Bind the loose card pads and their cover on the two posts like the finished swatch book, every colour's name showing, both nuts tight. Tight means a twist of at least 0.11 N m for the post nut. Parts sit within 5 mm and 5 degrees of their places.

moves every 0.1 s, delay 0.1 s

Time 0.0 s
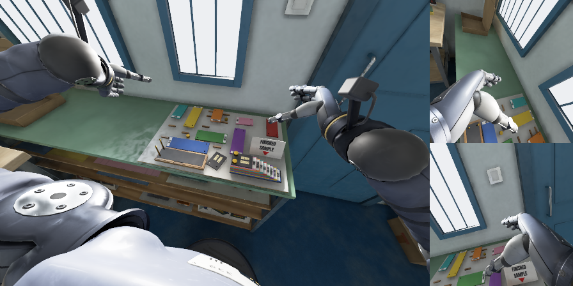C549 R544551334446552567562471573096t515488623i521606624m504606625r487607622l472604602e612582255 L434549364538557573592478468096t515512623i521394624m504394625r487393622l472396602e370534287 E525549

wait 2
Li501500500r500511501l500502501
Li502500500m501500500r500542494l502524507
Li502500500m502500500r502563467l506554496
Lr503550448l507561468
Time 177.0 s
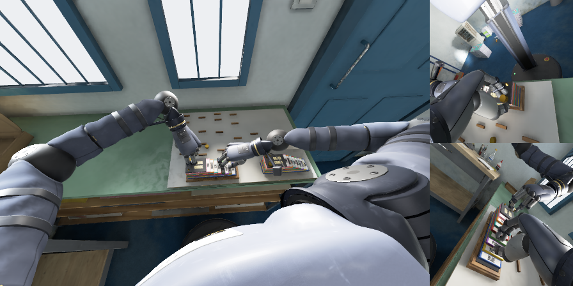C555 R509630318466594499406466496015t515532624i524562625m506562625r490540566l479539559e617561301 L471620321499600500435499576020t515471624i525437626m506437626r490457556l478459551e402568289 E477555

L499500500501446499500m500499500r500503504l501502504e462501470
L499499501501447499500m500501500r500501505l501501504
L500499500500450499500l501500504
Rm500508504 L500499500500454498500i500501500m500501500r500499503
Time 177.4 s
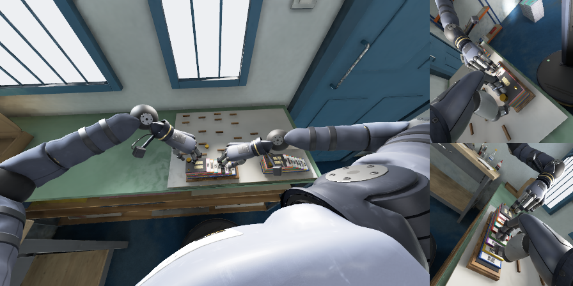C555 R509630318466594499406466496015t515532624i523561626m506561625r490540566l479539559e617561301 L471620322499600500400499507026t515473624i524433626m506432625r490460562l479461556e386568277 E477555

Ri501502500 L500499500501457498500r500500502e487502484
Rm500509504 L500500500501459499500l500500501
L500500500500459500500
L500500500500457500500
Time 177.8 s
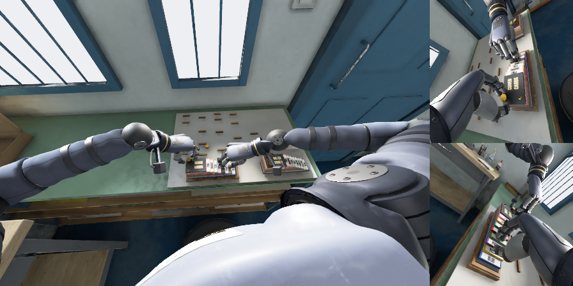C555 R509630318466594499406466496015t515532624i524561625m506561625r490540566l479539559e617561301 L471620321500600500416500445025t515474624i524434626m506433625r490460566l479461559e381568270 E477555

L500500501500452499500
Ri500502500 L500500501500448499500
L500499501500446500500
R499504500m501510503 L500500501500453501500
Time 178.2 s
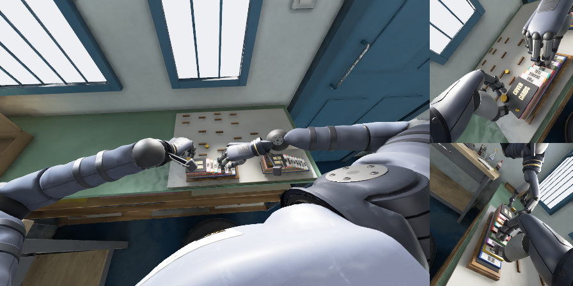C555 R509630318466594499406466495015t515532624i524561625m506561625r490540566l479539559e617561301 L471620321501600500471500404025t515474624i524434626m506433625r490460566l479461560e386577272 E477555

L500500501500473501500
L499501500500491501500
hold
Ri500500501
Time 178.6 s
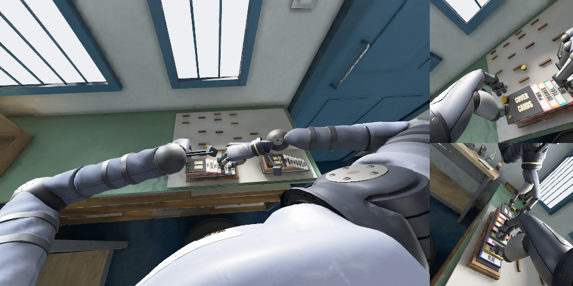C555 R509630318466594499406466495016t515532624i524563625m506563625r490540566l479539559e617561301 L471619321501600501515500401025t515474624i524434626m506433625r490460566l479461560e396584277 E477555

R498503499 Lt500495500i500506500m500505500
L500500500
L500500499499501501500i500506499m500505500
Ri500500499 Lt500496500i500506499m500505500
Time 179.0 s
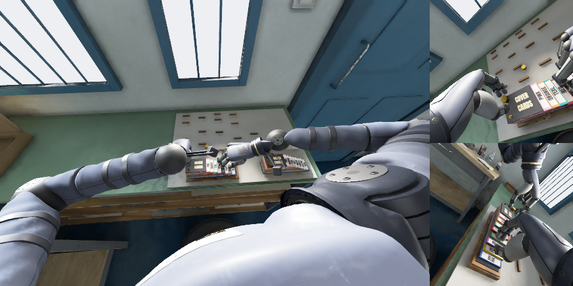C555 R509630318466594499406466496015t515532624i524562626m506562625r490540566l479539559e617561301 L471619321500600500515500401018t515470624i524438626m506437625r490460566l479461560e397584277 E477555

L499501500500501500500t500496500i500505500m500505500
Rm501508504 L499501500500502500500t500498500i500499500m500505500
R498504499 L499500500500505500500t501496499i499501499m500501499
L499500500500512500500t501490497i499505498m500503498r500499498l500500498
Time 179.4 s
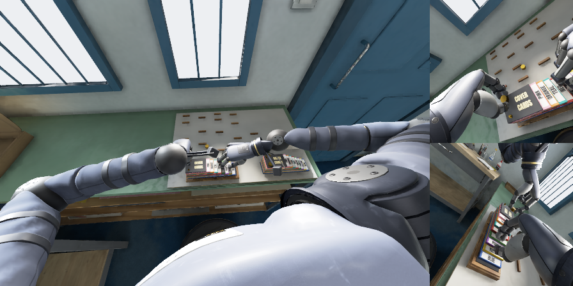C555 R509630318466594499406466496015t515532624i524562625m506562625r490540566l479539559e617561301 L471619321499600500513500401012t515468625i524441626m506442626r490460566l479461560e397584278 E477555

L499501500500523500500t501488496i499507498m500504497r500500497e480488490
L499501500499538500500t501488496i499507498m500505498l501500497
L499500500499550499500t501487496i498507498m500506498r500500497
L499501500499554499500t501486495i498508497m499507497r500500497l501499498e472467487
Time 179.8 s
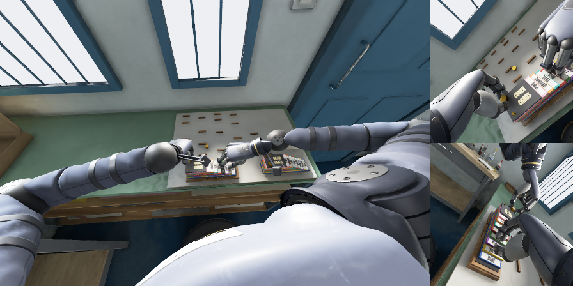C555 R509630318466594499406466496015t515532624i524562625m506561625r490540566l479539559e617561301 L471620321498600499479499402010t515466624i524441625m506442625r490460564l479461557e389579274 E477555

L500501499500553499500t501484495i498510497m499508497r500500497l500500498e480449500
R499504500 L499500500500546499500t501485495r500500497l500500498e491445509
Ri500500501m500510504 L499500500499539499500l500500498e500460511
L499500500499537499500r500499497l500499498
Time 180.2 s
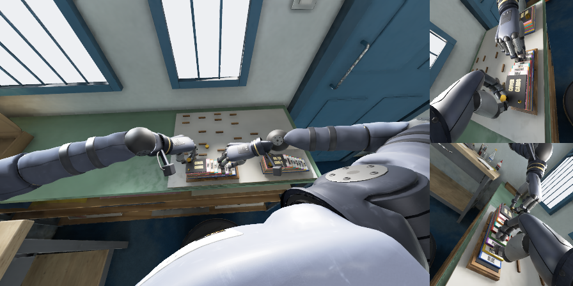C555 R509630318466594499406466496015t515532624i524562625m507561625r490540566l479539559e617561301 L471620321498600500417498444009t515466624i524442626m506442625r491460560l479460555e381560273 E477555

L499501500499538499500
L499501500499540499500
L499501500499543499500r499499499l500499498
R499503500m501510503 L499501500500549500500e528509523
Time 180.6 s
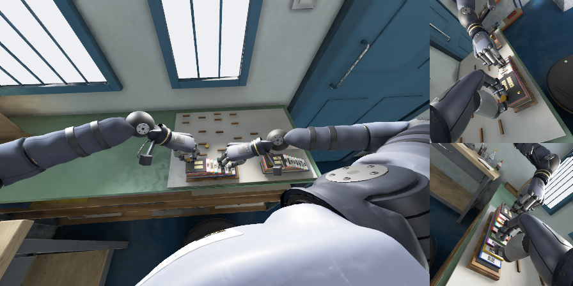C555 R509630318466594499406466495015t515532624i523561626m506562625r490540566l479539559e617561301 L471619321499600500400499497009t515466624i524442626m505442625r491459558l479459553e385558278 E477555

L499501500500553500500t501486496i498509497m500506497r499499499
R498504500 L499501500500555500500t501485495i498509496m500507497r500499499
R498504499 L499500500499556500500t501486496m500506497e544497528
L499500500500556500500t501484495r500499499
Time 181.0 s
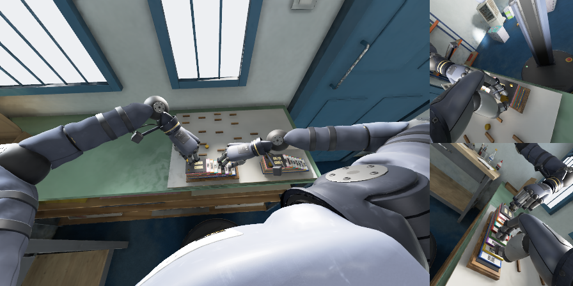C555 R509630318466594499406466496015t515532624i523561626m506562625r490540566l479539559e617561301 L471620321500600500426500567009t514466624i523442625m505443625r490458556l478459551e399562288 E477555

L499500500500547500500
Ri500501499 L499500500500526501500
L499500500500508501500
Lt501485495i499508497
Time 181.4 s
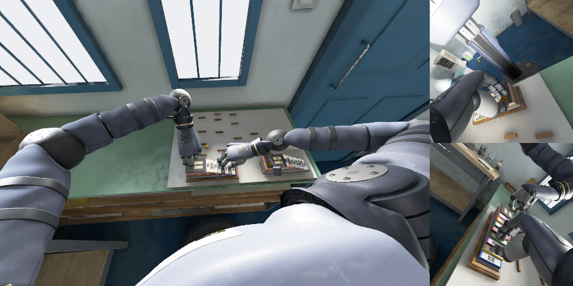C555 R509630318466594499406466496015t515532624i524562626m506562625r490540566l479539559e617561301 L471620321500600499480501598009t514467624i523442625m505443625r490457556l478458551e413561295 E477555

Lt501489497i499506499m501503499
Ri500500501m500509504 Lt501493498i499504499m500502499
L498500501501499500500t500499500i499501500m500501500
R498503500 L498501501501493500500t500501500i500499500m499499500e494497498
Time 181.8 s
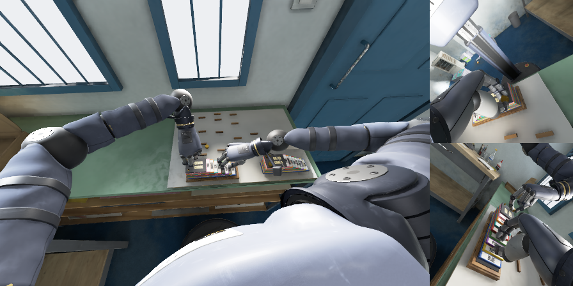C555 R509630318466594499406466496015t515532624i523562625m506562625r490540566l479539559e617561301 L471619321500600499481501598010t514467624i524442626m506442625r490457556l478458551e414560295 E477555

L498501501501479500500t500502500i500498500m500498500
L499501501501464500500t500503499i500497499m500497499
L498501501500454499500t500505500i500494500m500494500r500501501l500501501e463505480
L498500500500448499500i500494499m500494500r500501502l501503503
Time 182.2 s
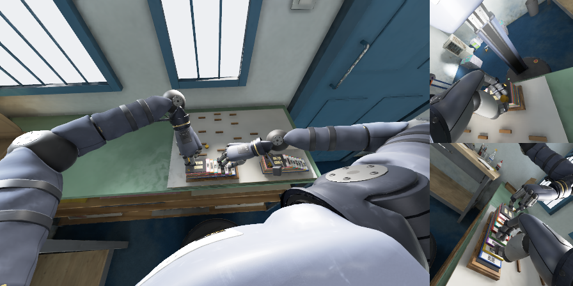C555 R509630318466594499406466495015t515532624i523562626m506562625r490540566l479539559e617561301 L471620321499600501453499588015t514469624i524439625m505440625r490457556l478458551e407561293 E477555

L499500500500446499500t501502500i500496500r500502506l500502505e458499472
L499500500501447499500m501498500r500501504
L499500500501448499500t501500500l500500502
L499500500501450499500r500500502l501500502e474478480
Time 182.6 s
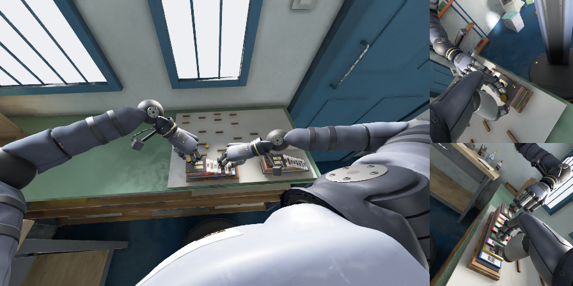C555 R509630318466594499406466495015t515532624i523562626m506562625r490540566l479539559e617561301 L471620322498600500404498529024t515473624i524434625m506434625r490459561l478461555e390561282 E477555

L500500500500457499500
L500500500500463499500r500500502
L500500499500465499500r500500502l500500502e493504491
Rm501510503 L500500499501463499500r500500502e493527488
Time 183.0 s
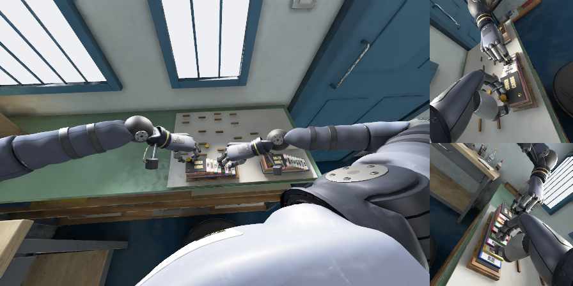C555 R509630318466594499406466496015t515532624i523562626m506562625r490540566l479539559e617561301 L471619321499600500406499465024t515473624i524433625m506434625r490459563l479461557e382552276 E477555

L499501500501461500500r500500502l500500502
L498500501500457500500r500500502
Rm501510504 L499499502500452500500
L500500502501448500500
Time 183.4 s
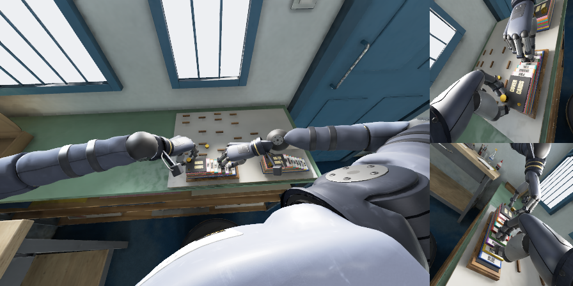C555 R509630318466594499406466496015t515532624i523561626m506562625r490540566l479539559e617561301 L471620321499600500441499419024t515473624i524433625m506434625r490459565l478461559e382562273 E477555

L500500501501446500500
L500500500501455500500
L499500500500476501500
R498504499
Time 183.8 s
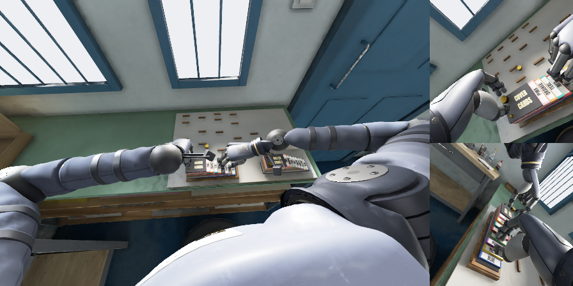C555 R509630318466594499406466496015t515532624i523562626m507562625r490540566l479539559e617561301 L471619321501600501510501400024t515473624i524433625m506434625r490459566l478461560e393574280 E477555

hold
L499501500
hold
hold
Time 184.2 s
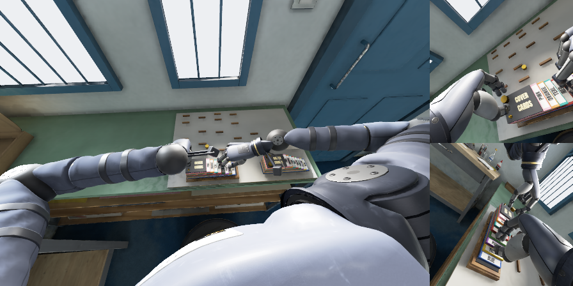C555 R509630318466594499406466496015t515532624i523562626m507562625r490540566l479539559e617561301 L471619321500600500516501401024t515473624i524433625m506434625r490459566l478461560e395575281 E477555

L500501501
Rm500510504
hold
R498503500
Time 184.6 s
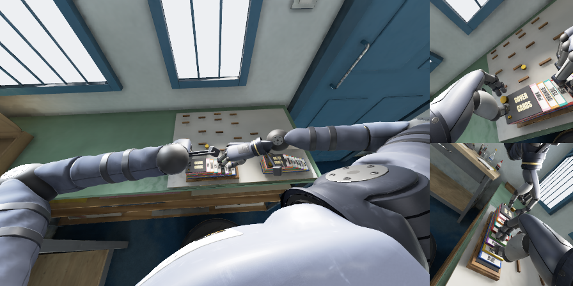C555 R509630318466594499406466496015t515532624i523562626m506562625r490540566l479539559e617561301 L472619321499600500516500401024t515473624i524433625m506434625r490459566l478461560e396575282 E477555

hold
Rm500510503 Lt500497500i500503500m500503500
Lt500495500i500504500m500504500
L498500500500501499500i500504500m500504500
Lt500496500i500504500m500505500
R498503500m501509504 L498500500500501499500t500501500i500504500m500504500
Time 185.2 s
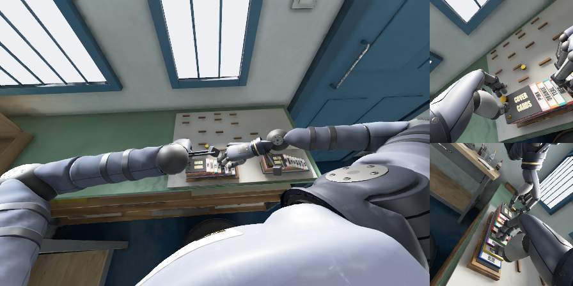C555 R509630318466594499406466496015t515532624i523562626m506562625r490540566l479539559e617561301 L472619321500600500515500401017t515469624i524437625m506437625r490459566l478461560e395575281 E477555

R498504500 L499500500500502500500i500505500m500505500
L499501501499503500500i500505500m500505500e497495500
L499501501499509500500i500505500m500501500e492492497
L499501500500519500500t500494499i499502499m500502499
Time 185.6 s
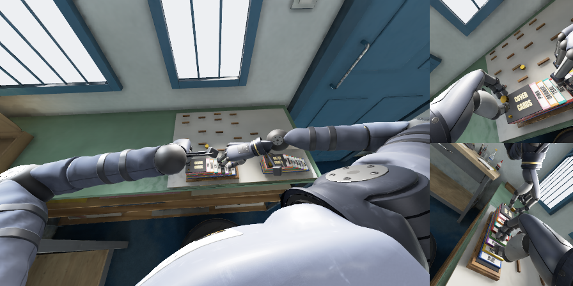C555 R509630318466594499406466496015t515532624i523562626m506562625r490540566l479539559e617561301 L471619321500600500512500401013t515470624i524442626m506442626r490459566l478461560e394574281 E477555

L499501499500534500500t501488497i499503498m500503498r500500497l501500498
L499500499500547500500t501485496i499505497m499506497e469477480
L499500500500550499500t501486496i499507497m499507497r500500497l501500497
Rm501510504 L499500500500547499500t500486495i498508497m499508496r500500497l501500497e482467491
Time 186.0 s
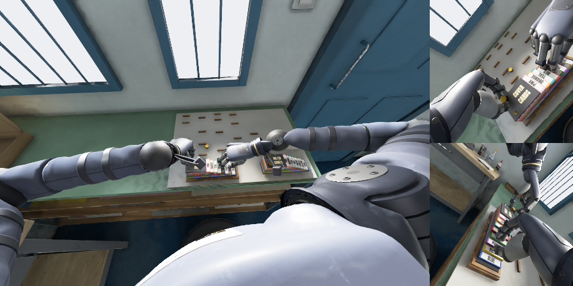C555 R509630318466594499406466495015t515532624i523561626m506561625r490540566l479539559e617561301 L471620321499600500466499406010t516467624i524442625m506442625r490459564l479461558e385568276 E477555

Ri501501500 L498500500500543499500
R499504500 L498500501500538499500r500500497l500500498
L498500501500535499500r500500497l500500498
L498500501500535499500
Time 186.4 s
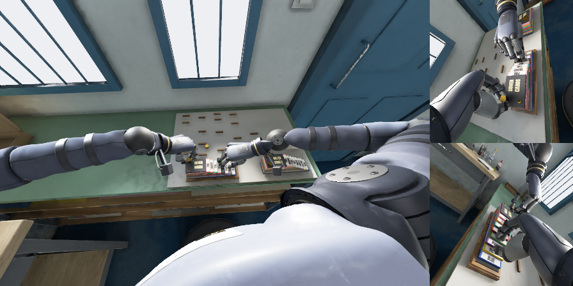C555 R509630318466594499406466496015t515532624i524562625m507562625r490540566l479539559e617561301 L471620321499600500416499445009t516467624i523442625m505443625r490460561l479461555e380555274 E477555

Rm500510503 L498500502500537500500t499487496r500499497l500499498e510504510
Ri499500500 L499500501500539500500
L499500501500543499500e520513517
L499500501499549499500t498487496r499499499l500499499
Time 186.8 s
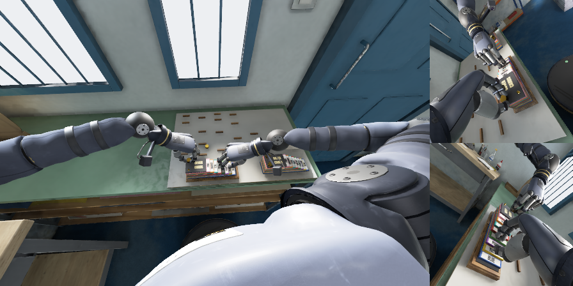C555 R509630318466594499406466495015t515532624i524562625m506562625r490540566l479539559e617561301 L471620321499600500400499496009t516467624i523442625m505443625r490459557l479460552e384557278 E477555

R498504500 L499500501500554500500
R498505500 L499500501500556500500e542503530
L499500501500556500500r500499499l500499499
R498504500i501500500 L499500501500556501500e547495527
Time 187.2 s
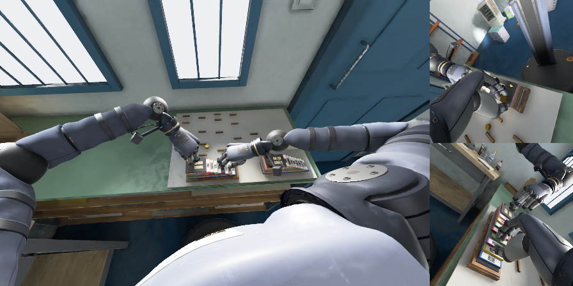C555 R509630318466594499406466495015t515532624i523562625m506562625r490540566l479539559e617562301 L471620321501600501425500567009t516467624i523442625m505443625r490458557l478459552e398561288 E477555

L500500501500548501500
Rm501510504 L500500501499527501500
R498503500
hold
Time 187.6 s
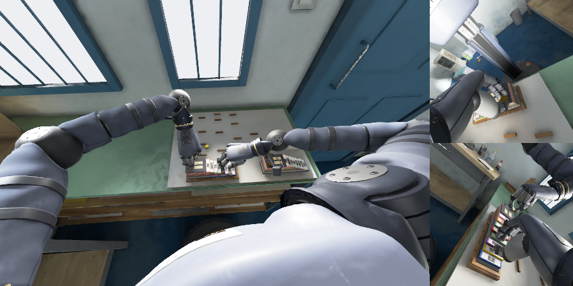C555 R509630318466594499406466496015t515532624i524562625m506562625r490540566l479539559e617562301 L471620321501600500480500598009t516467624i523442625m505443624r490457556l478458551e413559295 E477555

Lt497488496m501506497
Lt498493498i499504499m501504499
Lt500499500i500501500m500501500
L500500501501493500500t501501500i500499500m499499500
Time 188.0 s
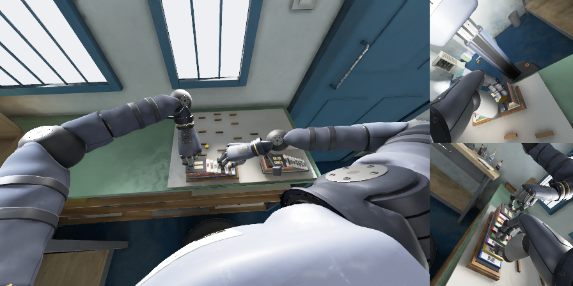C555 R509630318466594499406466496015t515532624i524561625m506562625r490540566l479539559e617561301 L471620321500600500481500598010t515467624i523442625m506442625r490457556l478458551e413559296 E477555

Rm500510504 L500500501501479500500t501502500i500498500m499498500e484498494
L499500501500465500500t500503499i500497499m499497499
L498500501500454500500t499505500i500495500m500494500r500501502l500501501
L498500500500448499500t499503500i500494500m501494500r500503503e458503475
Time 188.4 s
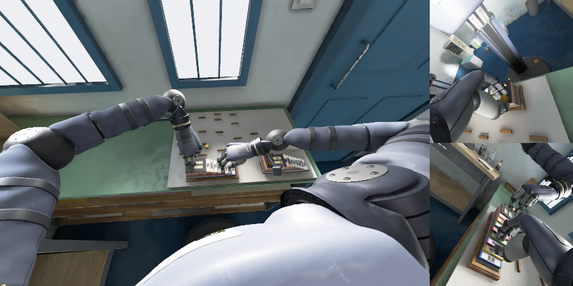C555 R509630318466594499406466496015t515532624i524561625m506562625r490540566l479539559e617561301 L471619321499600501453499588015t516469624i524439625m505440625r490457556l478458551e407559293 E477555

Rm501510504 L498500500500446499500r500502506l501502505
L499500500500447499500i500498500l501501504e461493472
L499500499500448499500r500500503l501502504
L499500500501451499500m500499500r500500502l501501503e476476481
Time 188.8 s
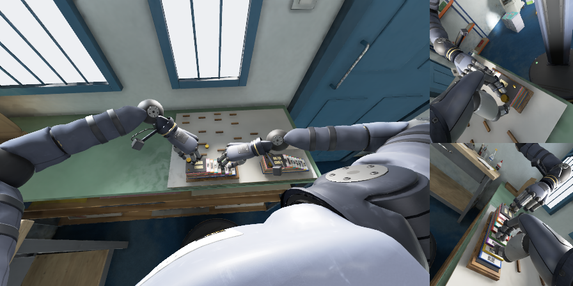C555 R509630318466594499406466496015t515532624i524561625m506562625r490540566l479539559e617561301 L472619322499600500404499529024t515472624i524433625m506434625r490460561l478460555e390559283 E477555

L499500500501458499500r500500502
L499500500501465499500r500500502l500500502
Re499504501 L499501499500468499500r500500502e493496493
L500500499499466499500r500500502l500500501e493523490
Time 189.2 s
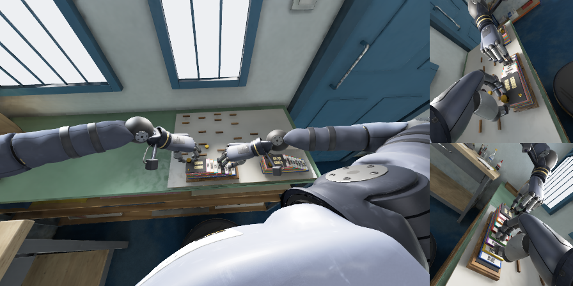C555 R509630318466594499406466496015t515532624i524561625m506562625r490540566l479539559e617562301 L471620322499600501406500467024t515472624i524433625m506433625r490460564l479461558e382549277 E477555

L500500500500464500500l500500501e496541490
L498500501501461500500
Rm500511504 L498500501500455500500
L500500502500450500500
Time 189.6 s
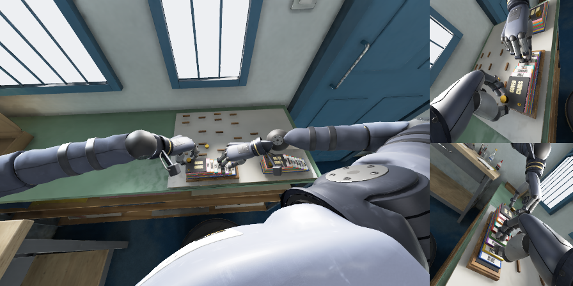C555 R509630318466594499406466496015t515532624i524561625m506561625r490540566l479539559e617561301 L472620321500600500435500424024t515472624i524433625m506433625r490460566l478461559e381561273 E477555

L500500502500447500500
L500500501500449500500
L499501500500468501500
L499501500500488502500
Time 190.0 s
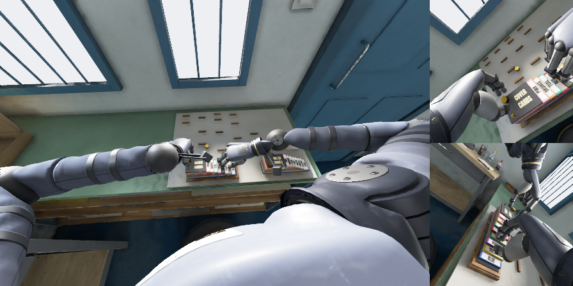C555 R509630318466594499406466496015t515532624i524561625m506562625r490540566l479539559e617561301 L472619321501600500505500400024t515472624i524433625m506433625r490460566l478461559e392573280 E477555

R498503500
hold
hold
hold
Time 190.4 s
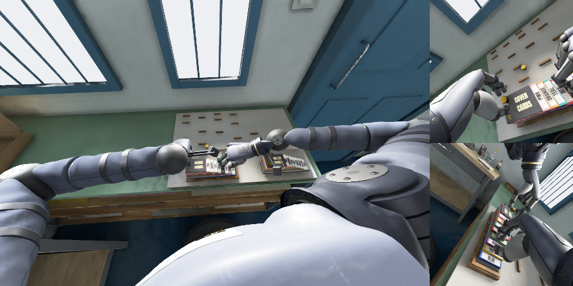C555 R509630318466594499406466496015t515532624i524561625m506562625r490540566l479539559e617561301 L472619321500600500515500401024t515472624i524433625m506433625r490460566l478461559e395574282 E477555

R498504500 Lt500497500i500505500m500504500
Rm501510504 L499501500499501500500
L499501500499502500500i500505500m500504500
Lt500497500i500505500m500504500
L499500500500501499500i500505500m500504500
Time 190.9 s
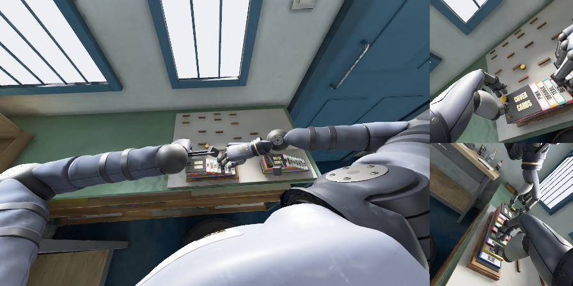C555 R509630318466594499406466496015t515532624i524561625m506562625r490540566l479539559e617561301 L471619321499600500514500401017t515470624i524438625m506437625r490460566l478461559e395574282 E477555

L499500500500503499500t500500501i500505500m500504500
L499501500500511500500t500502500i500506500m500504500e491492496
L499501500500521500500t500497499i499502499m500501499
L499501500500535500500t501490497i499504498m500503498r500500498l501499499
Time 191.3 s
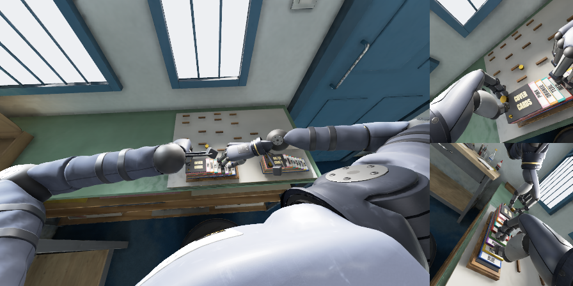C555 R509630318466594499406466496015t515532624i524561625m506562626r490540566l479539559e617561301 L471620321500600500506500400013t515470625i524443626m506441625r490460566l478461559e393573281 E477555

L499501499500547500500t501484496i498507497m500505497r500500497l501499497
L498500500500550499500t501484495i498509496m500506497e475470484
L498500500499546499500m500507497r500500497l501500497e482464492
L499500501500542499500i498510496m500508497r500500497
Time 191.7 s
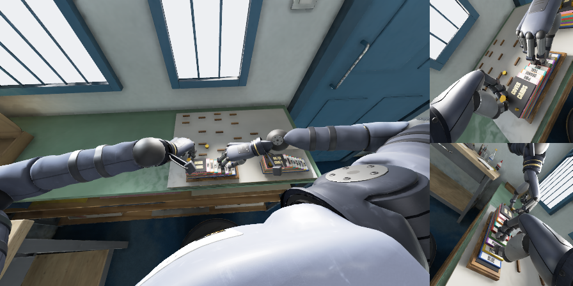C555 R509630318466594499406466496015t515532624i524561625m506561625r490540566l479539559e617561301 L472620321499600500447499415009t516466624i524443625m506442624r490460563l479461557e383564274 E477555

L499500501500538499500t499487496l500500498
Rm500511503 L498500501500535499500i498509497m500507497r500500497l500500498
R499503499 L498500501500535499500
L498500501500537500500r500499497l500499498e510504510
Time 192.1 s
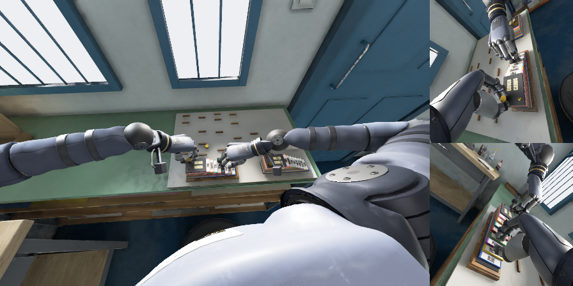C555 R509630318466594499406466496015t515532624i524561625m506562625r490540566l479539559e617561301 L471620321499600500410499457009t516467624i524443625m506442625r490460560l479461554e381554275 E477555

R498503500 L499500501499539500500
L499500501499543499500
Rm501509503 L499500501499550499500r500499499l500499499e529513523
R498504500 L499500501500555500500
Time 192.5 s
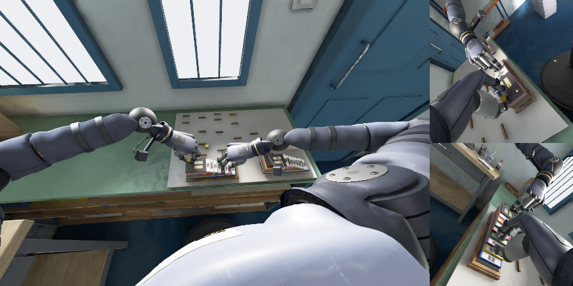C555 R509630318466594499406466496015t515532624i524561625m506563625r490540566l479539559e617561301 L471620321499600500401499514009t516466624i524443625m506442625r490459557l479460552e387558280 E477555

L499500501500556500500e542500530
Ri499500500m501509504 L500500501499556500500r499499499l500499499
L500500501499556500500
R498503500 L500500501500546500500e537495518
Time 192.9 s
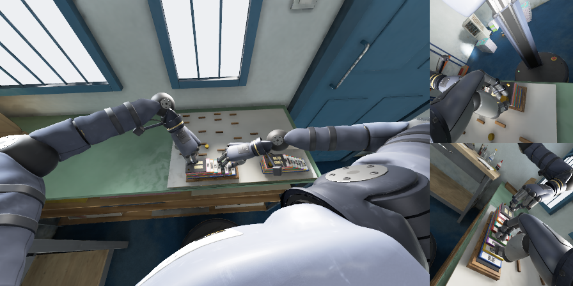C555 R509630318466594499406466496015t515532624i524562625m506562625r490540566l479539559e617561301 L471620321500600500443500582009t516466624i524443625m506442625r490458557l478458551e404560291 E477555

L500500501500524501500
hold
Lt498486495r500499500
hold
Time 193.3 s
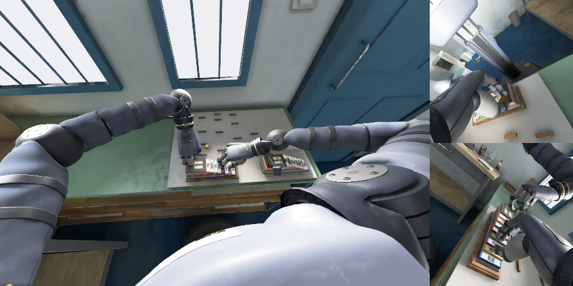C555 R509630318466594499406466496015t515532624i523561625m507562625r490540566l479539559e617561301 L471620321500600500480500598009t516466624i524443625m506442625r490458556l478458551e413558296 E477555

Lt499492498i499505499m500504499
R499503499 Lt500499500i500501500m500501500r500501500
L500500500500492500500t500502500i500499500m500499500
L500500500500477500500t500503500i500497500m500498500
